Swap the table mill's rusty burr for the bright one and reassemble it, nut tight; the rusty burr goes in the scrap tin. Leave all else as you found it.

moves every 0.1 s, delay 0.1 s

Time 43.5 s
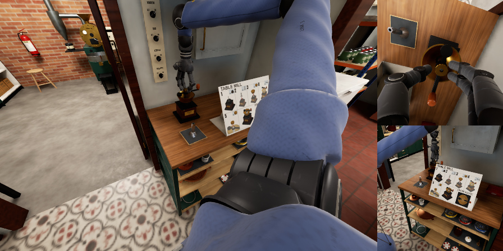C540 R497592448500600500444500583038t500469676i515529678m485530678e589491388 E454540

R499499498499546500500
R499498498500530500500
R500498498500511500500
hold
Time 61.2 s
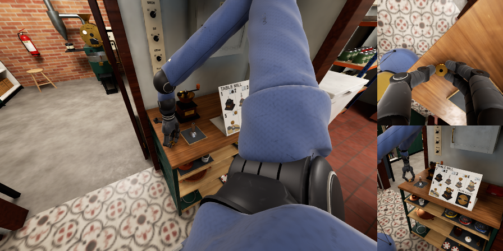C540 R478642377500600501533499594020t500478676i515521677m485521678e559483392 E454540

R500499499500499500500t500511496i500492498m500492498
Rt500504499i500497499m500497499
Rt500499500i500501500m500501500
Rt500498500i500502500m500502500
Rt500496500i500503500m500503500
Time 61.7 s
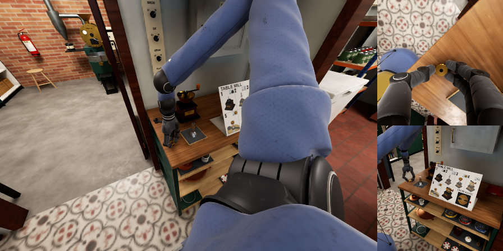C540 R478642377500600501533499595023t500477676i515523678m485523678e560483392 E454540

Rt500495500i500503500m500504500
Rt500490500i500509500m500510500
R500497499t500489500i500507500m500510500
R500493499t500490501m500509500
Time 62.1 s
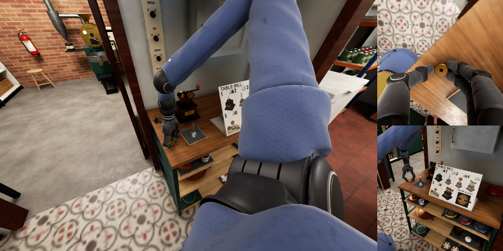C540 R479641377500600501533499595037t500470676i515529678m485529678e560483392 E454540

R500489498t500497500m500502500
R500485498t500501500m500499500
R501478501500504500500t500503500
R502466507500512500500
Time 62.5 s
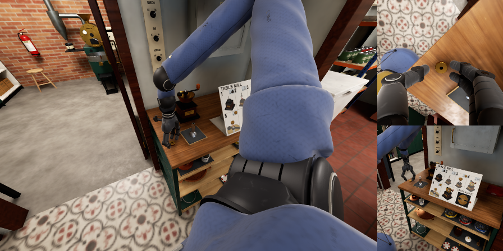C540 R479637377500600501533499594045t500465676i515532678m485533678e563479389 E454540

R505459516500521501500m500499500
R508458527499530501500
R510460534499536500500
R510461537499538499500
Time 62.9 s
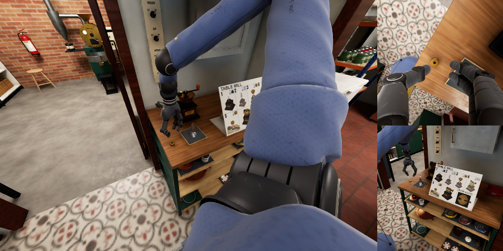C540 R481620386499600500565501576043t500466677i515532678m485532678e578475382 E454540

R509461537500538499500e521499492
R509461537500538499500
R510461536500537499500
R510461536500537500500
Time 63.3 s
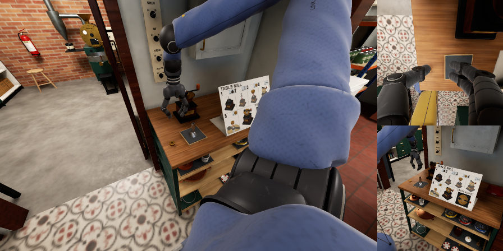C540 R485603403499600500596501528043t500466677i515532678m485532678e586474378 E454540

R510462537500537500500
R511464540500538499500
R511469542500537499500
R511476546500537499500
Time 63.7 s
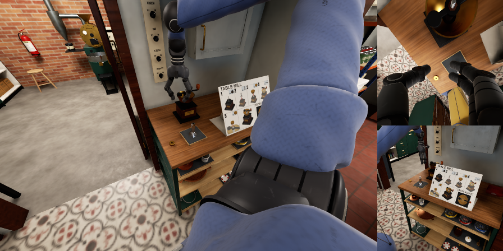C540 R489589419499600500598501479043t500466677i515532678m485532678e588472375 E454540

R513485548500537499500
R513494548500536499500e486504510
R512500542501531499500e483499507
R508501531501523499500e486500506
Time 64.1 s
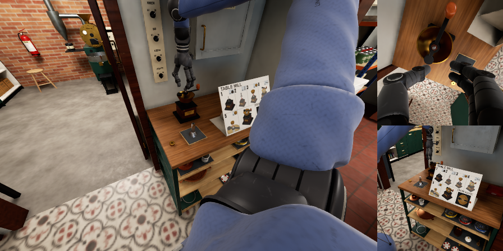C540 R494583442499600499567499426043t500466677i515532678m485532678e582472378 E454540

R505501518501514500500e492504506
R502501507e497505505
hold
R500499498501500499500
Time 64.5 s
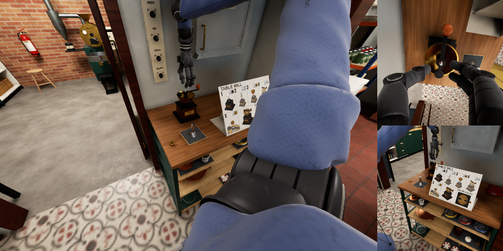C540 R496584450499600499552500415043t500466677i515532678m485532678e581473379 E454540

hold
hold
hold
R500505497500503500500
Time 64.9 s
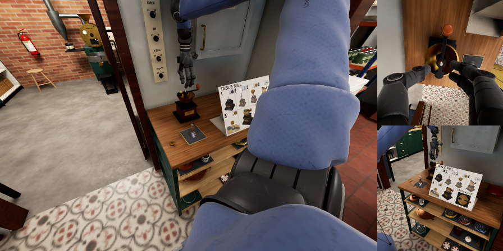C540 R496584450500600500552500415043t500466677i515532678m485532678e580472379 E454540

R500513497500505500500
R500521498500507500500
R500525499501507500500
R499522498
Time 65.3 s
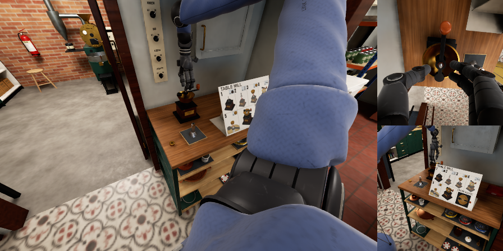C540 R496590449500600500546499411043t500466677i515532678m485532678e581475381 E454540

R500516498500501501500
R500507498
hold
hold
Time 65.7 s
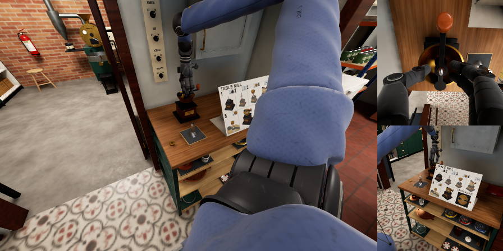C540 R496598449500600500543500410043t500466677i515532678m485532678e582479383 E454540

R500498498
hold
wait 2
Rt500508500i500492500m500492500
Rt500512500i500488500m500488500
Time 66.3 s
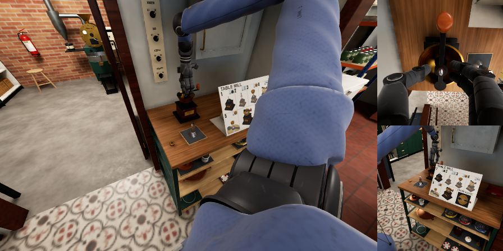C540 R496598449499600500543500410042t500467677i515531678m485532678e582480383 E454540

Rt500512500i500488500m500488500
Rt500502499i500498499m500498499
Rt500506497i500497498m500497498
Rt500512495i500492497m500492497
Rt500516494i500489496m500489496
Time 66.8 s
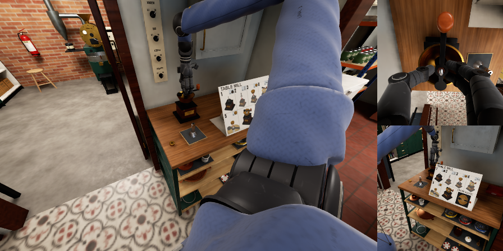C540 R496598449499600500543500410022t500477676i515522677m485522677e582480383 E454540

hold
R500494498t500515494i500488496m500488496
R500489498
R500481498
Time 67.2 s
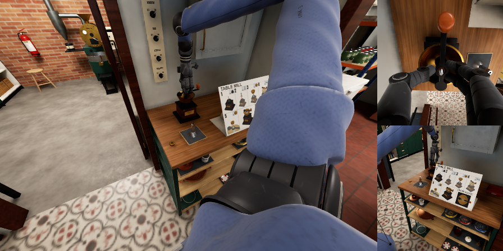C540 R496596449499600500543500410021t500478675i515521677m485521677e582479382 E454540

R500475498
R499472491500497499500
R497470479500491499500
R494476464500484500500e510491488
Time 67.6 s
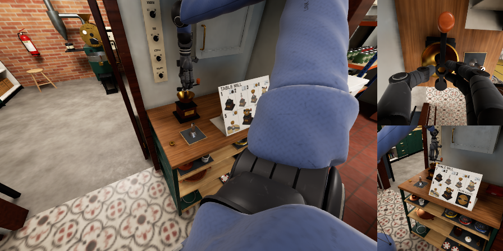C540 R496585445500600500549500413021t500478675i515521677m485521677e582473378 E454540

R493489452500478500500
R493501447500475500500
R492506446500473500500
R492512446499473500500
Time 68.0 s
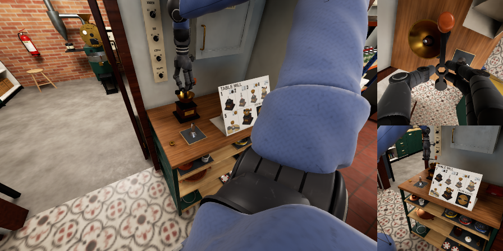C540 R493584424500600501577501436021t500478675i515521677m485521677e589470373 E454540

R492518448499474500500
R493526452499474500500
R493532456500473500500
R494537461500473500500
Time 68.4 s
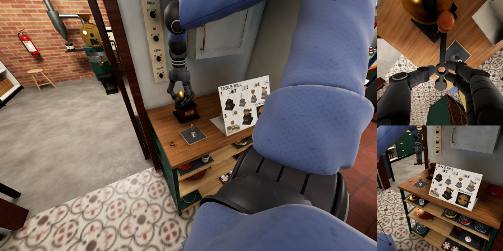C540 R490596404500600501596500471021t500478675i515521677m485521677e590471373 E454540

R494540463499474500500
R494541464499474500500e492517518
R495541465499474500500e489517519
R496541465499474501500
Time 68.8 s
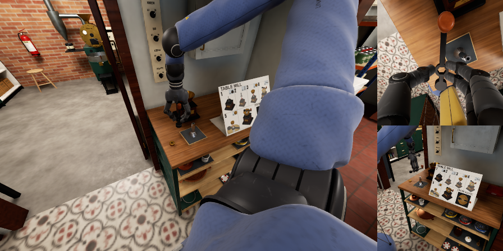C540 R488614388501600500599499511021t500478675i515521677m485521677e584475379 E454540

R495539466500475501500
R495533471500479501500
R497524478500484500500
R499513487500490500500
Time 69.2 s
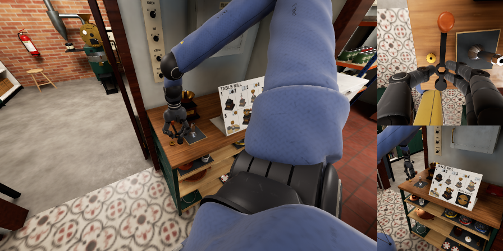C540 R486629376500600500591500542021t500478675i515521677m485521677e574479386 E454540

R499503494
hold
hold
R500498499
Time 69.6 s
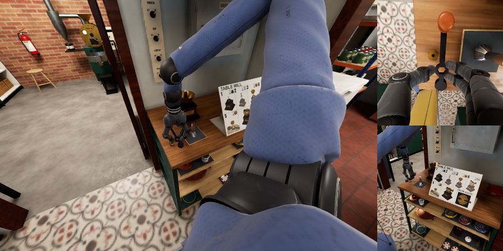C540 R486631375500600500589500545021t500478675i515521677m485521677e574479386 E454540

hold
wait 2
R495501500
R489503502
R484505504500500499500
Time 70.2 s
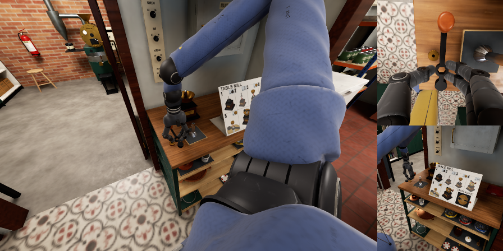C540 R485632375500600500589500545021t500478675i515521677m485521677e570479387 E454540

R483507504
R487509504
R492510502
R496508500501500500500
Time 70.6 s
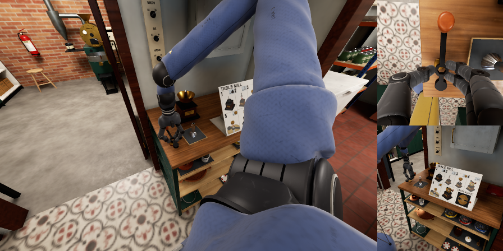C540 R479636377501600500589499545021t500478675i515521677m485521677e562480390 E454540

R498506499
R499504499500500500500
R500504499
hold
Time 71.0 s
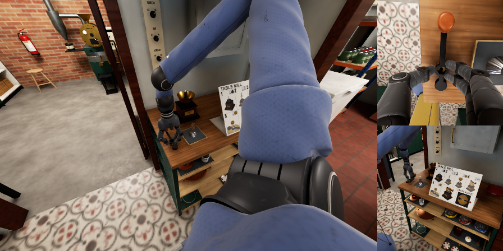C540 R478639377502600500589499545021t500478675i515521677m485521677e559481391 E454540

hold
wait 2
R500500498t500509497i500493498m500493498
R500499498t500501500i500499500m500499500
Rt500499500i500501500m500501500
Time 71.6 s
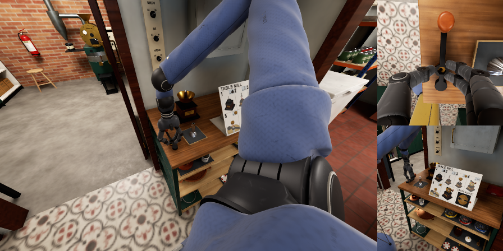C540 R478640377502600500589499545021t500478675i515521677m485521677e559482391 E454540

Rt500498500i500502500m500502500
Rt500497500i500503500m500503500
Rt500494500i500507500m500507500
Rt500495500i500503500m500503500
R500496499t500491500i500509500m500508500
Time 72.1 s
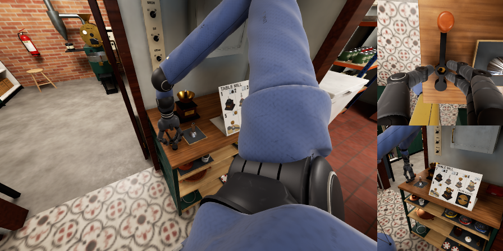C540 R478640377501600500589499545032t500472676i515527677m485527677e559482391 E454540

R500493499t500485501i500515501m500515501
R500489498t500478501i500523501m500523501
R500484498t500475500i500526500m500526500
R501474500503500500500t500473500i500527500m500527500
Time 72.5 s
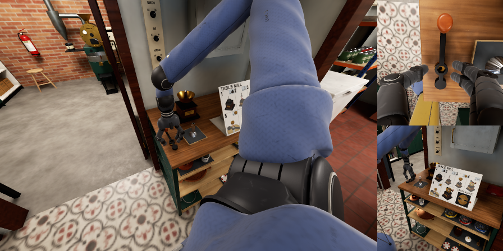C540 R478637377501600500589499545061t500457677i515541678m485541678e560480390 E454540

R502461503506501501500t500474500i500527500m500527500
R505453508510503503500t500482500i500521499m500521499
R507451515514504504500t500487499i500512499m500512499
R510454523516504504500e532484477
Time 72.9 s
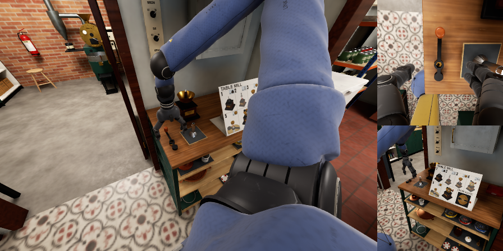C540 R479620381498599511591497542129t500424677i515576678m485576678e572469379 E454540

R512459531516504504500e532491481
R514467538516504504500t500499500e533498486
R516475543517504505500t500501500
R518481545517504505500
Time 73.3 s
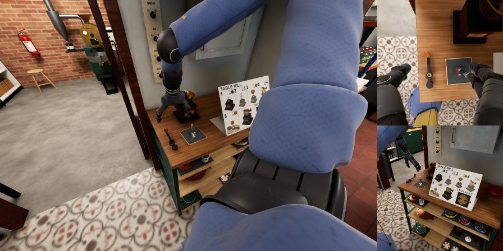C540 R483605394493595531593495536137t500419676i515578678m485578678e583467373 E454540

R519482546517504505500
R518483546517504506500
R518483546517504506500
R518483546517504506500
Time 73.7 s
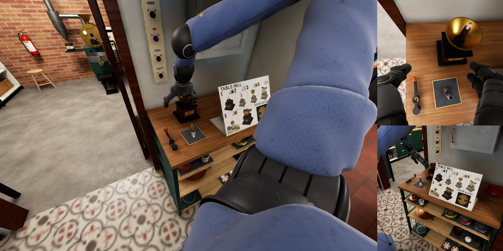C540 R491596418486582556596497529136t500420676i515578678m485578678e601476371 E454540

R517484545517504506500
R514487537514503505500
R510490527511502504500
R506494515507502502500
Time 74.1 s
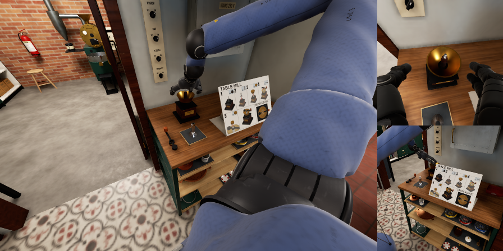C540 R498589437482567572597500525136t500420676i515578678m485578678e613486371 E454540

R502497505
hold
hold
hold
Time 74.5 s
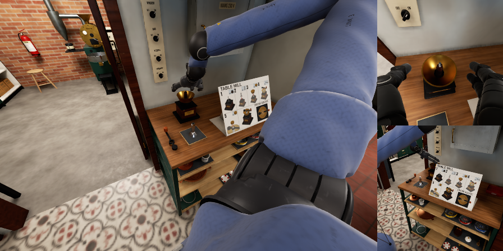C540 R498588440482564575597500523136t500420676i515578678m485578678e613487371 E454540

R500506502
R498513504
R497521507
R497525509
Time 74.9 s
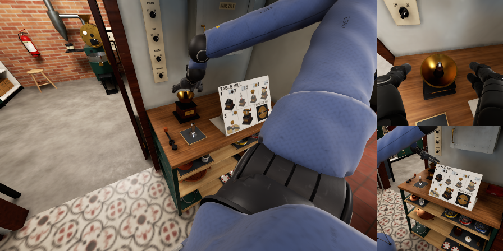C540 R498593441482564575597500523136t500420676i515578678m485578678e611490375 E454540

R497525509
R498522507
R498517505
R499512503
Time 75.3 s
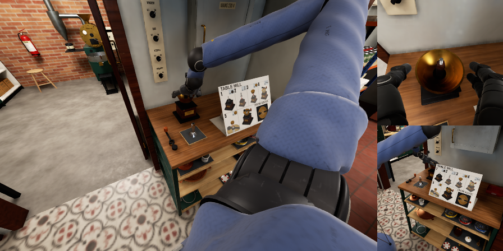C540 R497603445483564575597500523136t500420676i515578678m485578678e609495379 E454540

R499505501
hold
hold
hold
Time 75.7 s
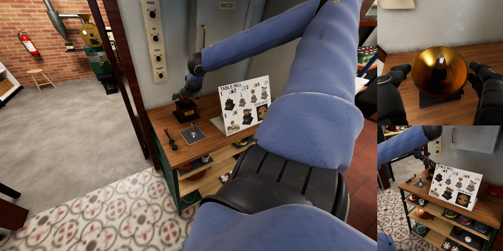C540 R497606447482564575597500523136t500420676i515578678m485578678e609497381 E454540

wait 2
Rt500504500i500496500m500496500
Rt500512500i500488500m500488500
Ri500488500m500488500
Rt500508500i500488500m500488500
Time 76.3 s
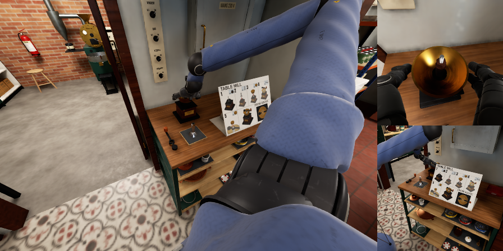C540 R497606447482564575597500523120t500428676i515571678m485571678e609497381 E454540

Rt500505500i500488500m500488500
Rt500504500i500497500m500488500
Rt500506500i500502500m500489500
Rt500497500i500497500m500501500
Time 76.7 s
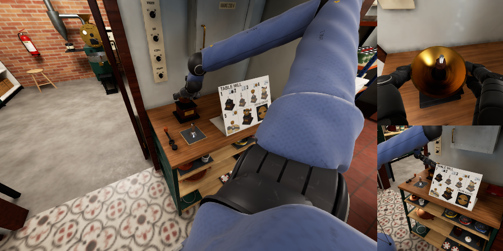C540 R497606447482564575597500523103t500434676i515563678m485556678e609497381 E454540

Rt500499501i500492500m500501500
Rt500502501i500489500m500499500
R500497498t500506501i500492500
R500488498t500512500i500488500m500493500
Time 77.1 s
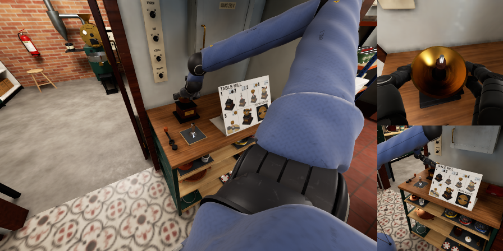C540 R497606447482564575597500523105t500432677i515563678m485555678e609497381 E454540

R500477498i500487500
R499467498m500495500
R499459498i500486501m500496500
R500456498
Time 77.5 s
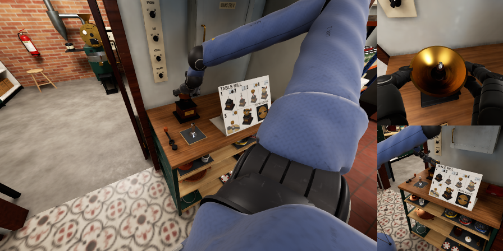C540 R497598446482564575597500523096t500437676i515562678m485550678e610493377 E454540

R498458498
R488466496500501500500
R476475493500502500500
R467490492501503500500
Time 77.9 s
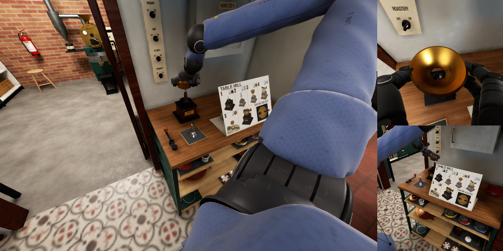C540 R494582446482564575597500523096t500437676i515561678m485549678e609484371 E454540

R464501491501504500500
R464508490500504500500
R462513490500504500500
R461519489500504501500
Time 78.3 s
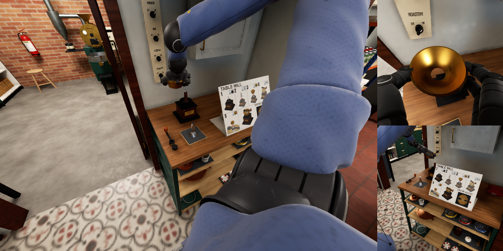C540 R478583442487564576599500517096t500437676i515561678m485549678e576466375 E454540

R463527490500505501500
R467535491501505500500
R474541493501504500500
R480545494500504500500e442522521
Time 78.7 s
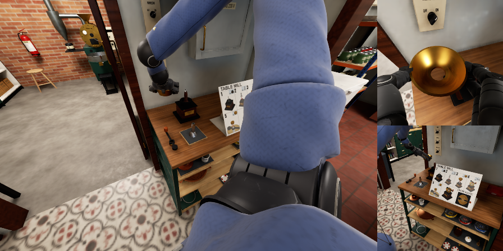C540 R463597439493564577600500509096t500437676i515561678m485549678e542465380 E454540

R485546495500505500500e453534527
R486546495500505500500e462545531
R486545496500504500500e469550531
R487542495500504501500e473551528
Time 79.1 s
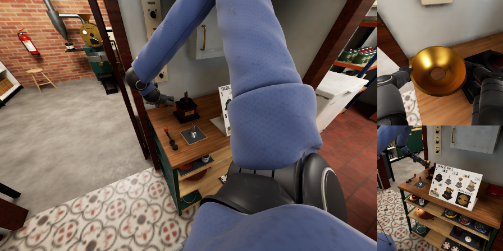C540 R456619437499564577600500502096t500437676i515561678m485549678e523482392 E454540

R489533495501504501500e479543522
R493522496501502500500e487533515
R496510497e496519509
R499502498
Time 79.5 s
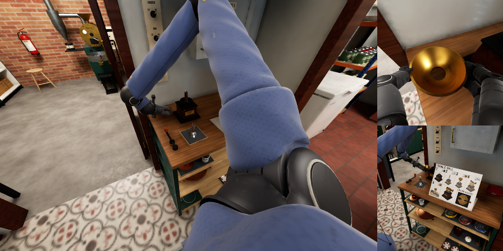C540 R452632436503564577600500497096t500437676i515561678m485549678e516495398 E454540

hold
hold
hold
hold
R500503499502500499500e497513506
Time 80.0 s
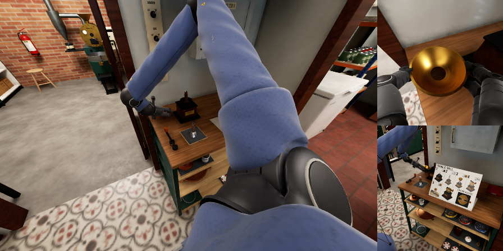C540 R452633436502564577600500497096t500437676i515561678m485549678e516495398 E454540

R501507499504500498500e493525510
R501510499504500497500e490529510
R500510499504500497500e490527509
R500508498e493521507
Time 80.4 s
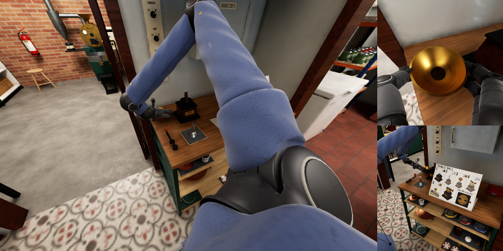C540 R452636436504560580600497497096t500437676i515561678m485549678e512505402 E454540

R500506498502500500500e496514505
R501503498e499509503
R500500498
hold
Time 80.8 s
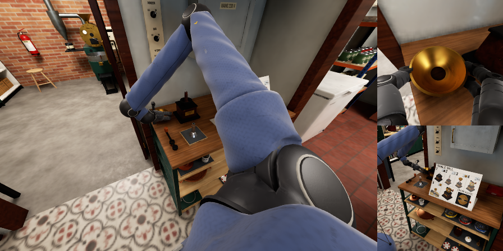C540 R452639436505558581600496497096t500437676i515561678m485549678e511508403 E454540

hold
Rt500506501i500490500
Rt500502500i500497500m500499500
Rt500499500i500501500m500501500
Rt500498500i500502500m500502500
Rt500497500i500503500m500504500
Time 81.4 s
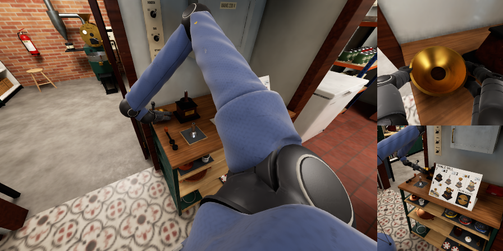C540 R452639436505558581600496497099t500435676i515563678m485550678e511508403 E454540

Rt500496500i500504500m500505500
Rt500489500i500512500m500520500
Rt500481499i500520499m500525500
Rt500485500m500523500
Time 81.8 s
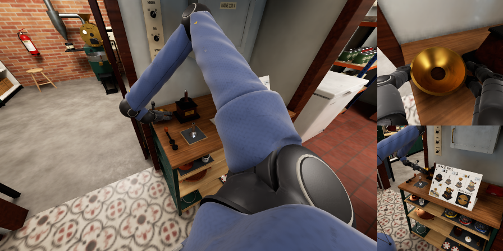C540 R452639436505558581600496497119t500426676i515572679m485563679e511508403 E454540

Ri500507499m500514499
Ri500499500
Ri500498500
Rt500502500
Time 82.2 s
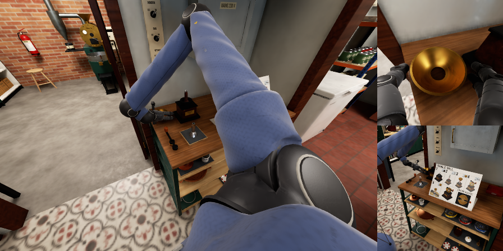C540 R452639436505558581600496497145t500415676i515582678m485582678e511508403 E454540

hold
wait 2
R500493497499500500500t500508500i500491500m500491500e507495500
R500487496497499501500t500512500i500487500m500488500e512486497
R500480494495498502500i500487500m500488500e519475493
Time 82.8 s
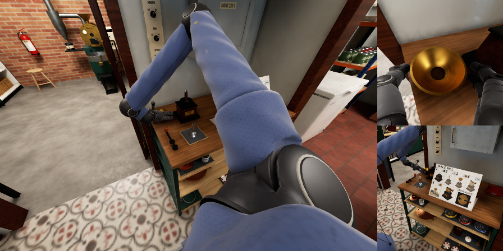C540 R452638436504559580600497497133t500421677i515576678m485577678e513504401 E454540

R500475492494498502500t500507500i500487500m500488500e524469491
R500472492493498502500t500505500i500487500m500488500e528468489
R500471492493498502500t500492500i500487500m500488500e535474492
R504467491495498501500i500487500m500488500
